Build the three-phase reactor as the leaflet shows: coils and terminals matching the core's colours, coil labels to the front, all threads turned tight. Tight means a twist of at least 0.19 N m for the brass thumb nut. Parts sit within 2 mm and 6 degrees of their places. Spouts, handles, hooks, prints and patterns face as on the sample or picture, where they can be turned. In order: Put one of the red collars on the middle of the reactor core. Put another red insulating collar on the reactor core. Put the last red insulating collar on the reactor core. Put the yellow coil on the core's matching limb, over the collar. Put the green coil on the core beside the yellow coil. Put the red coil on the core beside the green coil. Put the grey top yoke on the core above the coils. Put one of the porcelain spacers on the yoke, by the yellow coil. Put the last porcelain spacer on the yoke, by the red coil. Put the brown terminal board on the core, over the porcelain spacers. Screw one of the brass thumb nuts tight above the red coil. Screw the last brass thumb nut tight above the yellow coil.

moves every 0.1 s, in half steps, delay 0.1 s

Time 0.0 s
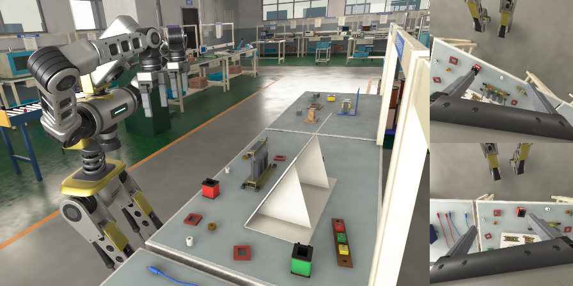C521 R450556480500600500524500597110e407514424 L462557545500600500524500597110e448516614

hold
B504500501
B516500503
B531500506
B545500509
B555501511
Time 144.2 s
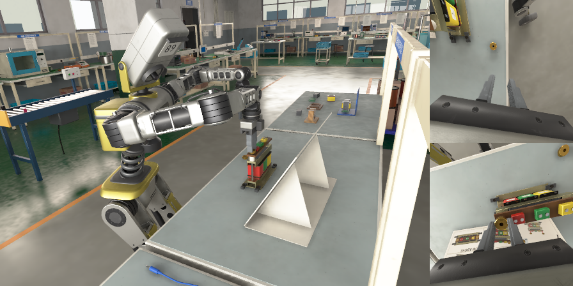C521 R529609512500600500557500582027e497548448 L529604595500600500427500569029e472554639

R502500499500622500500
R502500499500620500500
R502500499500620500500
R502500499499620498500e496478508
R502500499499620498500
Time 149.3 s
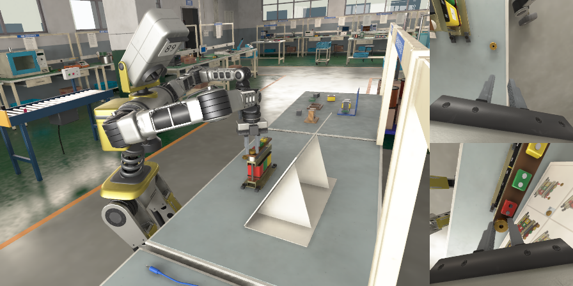C521 R529612512500600500599500510027e496546448 L529604595500600500427500569029e472554639

R500500500500570500500
R500500500500584500500e496482505
R501500502500586500500
R501500502500588500500
R501500502500582500500
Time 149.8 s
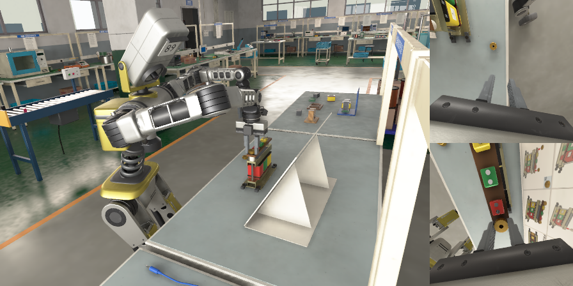C521 R529612512500600500585500447027e496543449 L529604595500600500428500569029e472554639

R503500501500552500500
hold
hold
hold
R503500501502526499500
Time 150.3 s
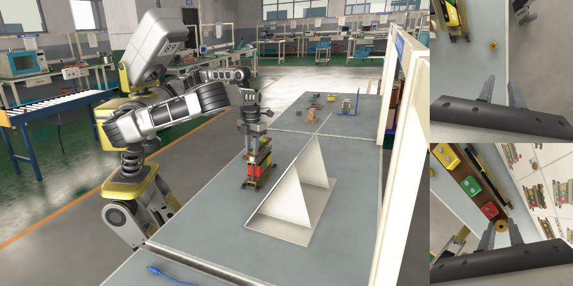C521 R529612512499600500564500423027e496542450 L529604595500600500428500569029e472554639

R503500501502550499500
R503500501500540500500
hold
hold
hold
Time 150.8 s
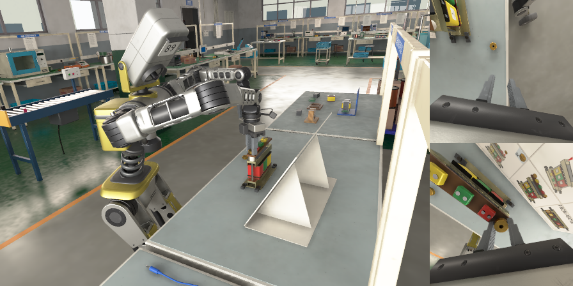C521 R529612512499600500543500410027e495541450 L529604595500600500427500569029e472554639

R502500499501498497510
R502500499501488497508
R500500500500448500500
R500498500498408501500
R500500500500390500500
R500500500500386500500e504516495
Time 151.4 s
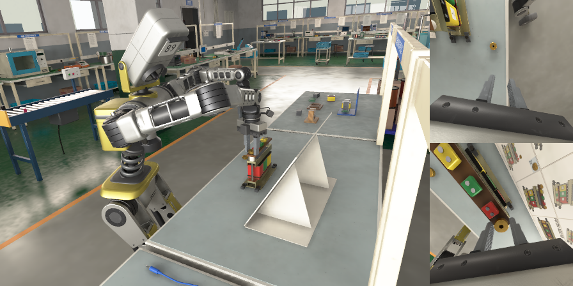C521 R529612512500600500572500430035e496542450 L529604595500600500427500569029e472554639

R500500500500392500500
R500500500500406500500
R500500500500440500500
R500500500500472500482
R500500500500496500500
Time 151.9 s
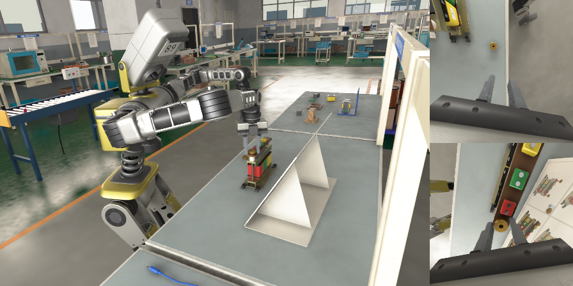C521 R529612512500600500600500509035e496546448 L529604595500600500427500569029e472554639

R500500500500512500500
R500500500500542500500
R500500500500570500500e497484507
R500500500500584500500
R500500500500586500500
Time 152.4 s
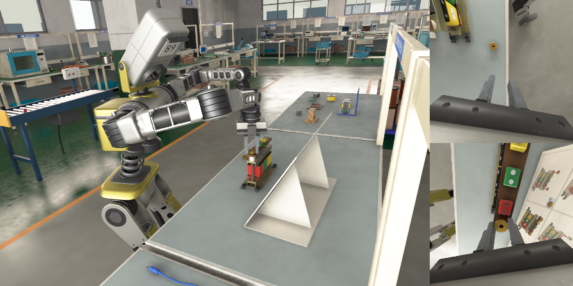C521 R529612512500600500599500484027e496545449 L529604595500600500427500569029e472554639

R500500500500588500500
R500500500500582500500
R500500500500552500500
R502500499500520500500
hold
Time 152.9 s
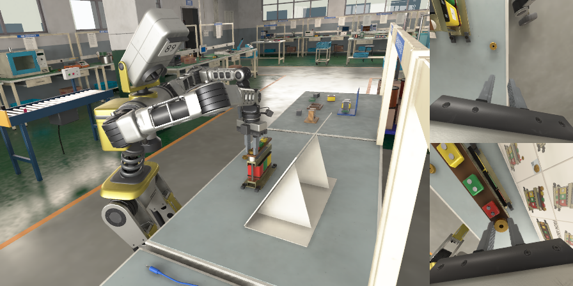C521 R529612512500600500566500425027e495542450 L529604595500600500428500569029e472554639

hold
R502500499500528500500
R502500499500550500500
R502500499500540500500
hold
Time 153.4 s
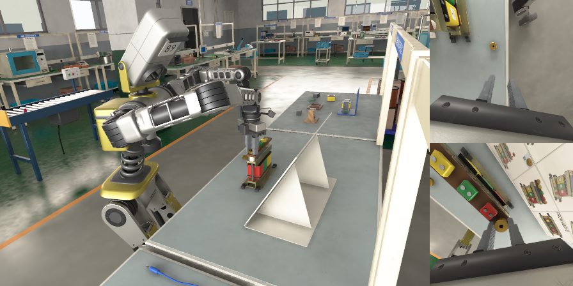C521 R529612512500600500551500414027e495541450 L529604595500600500427500569029e472554639

R502500499500504500500
hold
R502500499500500500510
R502500499500498500507
R500500500500490500500
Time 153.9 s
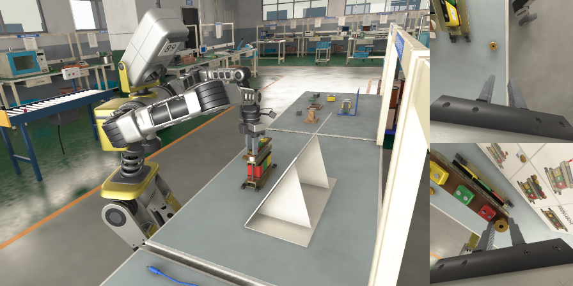C521 R529612512500600500545500411037e495541450 L529604595500600500428500569029e472554639

R498500501500452500500
R498500501500410500500e502510496
R500500500500390500500
R500500500500388500500
R500500500500394500500
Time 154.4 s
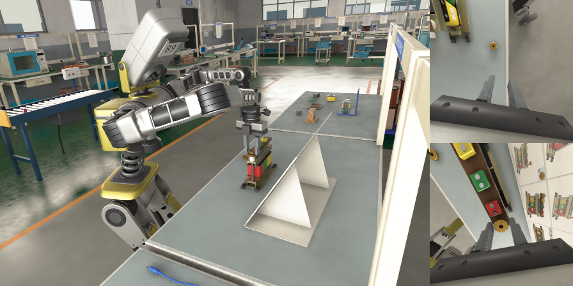C521 R529612512500600500585500447034e496543449 L529604595500600500427500569029e472555639

R500500500500408500500
R500502500498440501500
R500500500500472500482
R500500500500496500500
R500500500500512500500
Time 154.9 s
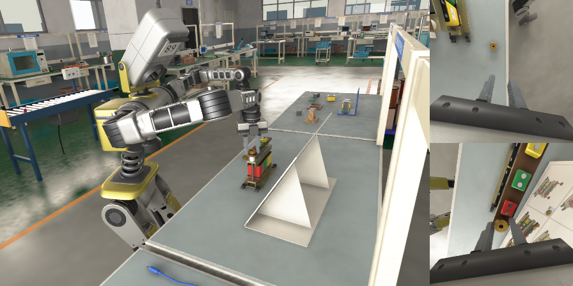C521 R529612512500600500599500511027e496546448 L529604595500600500427500569029e472554639

R500500500500542500500
R500500500500570500500e497484507
R500500500500584500500
R500500500500588500500
R500500500500588500500
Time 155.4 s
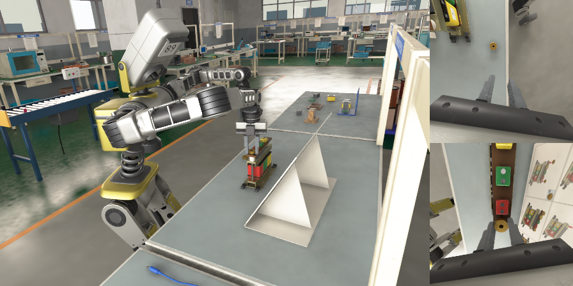C521 R529612512500600500595500469027e496544449 L529604595500600500428500569029e472554639

R500500500500582500500
R500500500500554500500
hold
hold
hold
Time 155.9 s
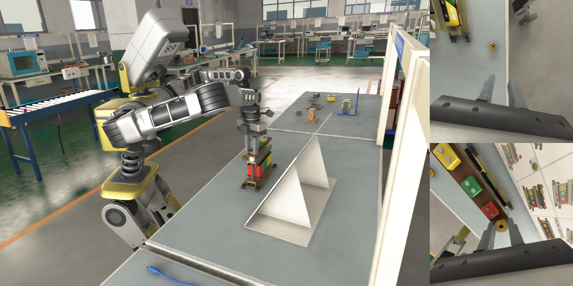C521 R529612512500600500564500423027e495542450 L529604595500600500428500569029e472554639

R502500499500528500500
R502500499500550500500
R502500499500540500500
hold
hold
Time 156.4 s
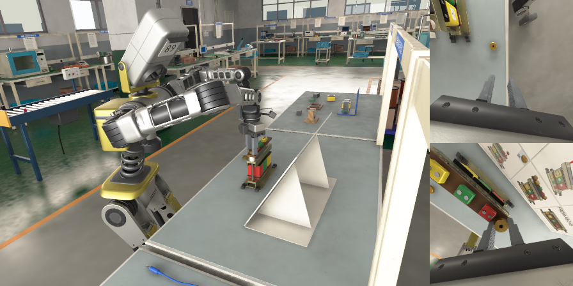C521 R529612512500600500545500411027e495541450 L529604595500600500427500569029e472554639

hold
R502500499500498500510
R502500499500488500507
R500500500500450500500
R498500501500410500500
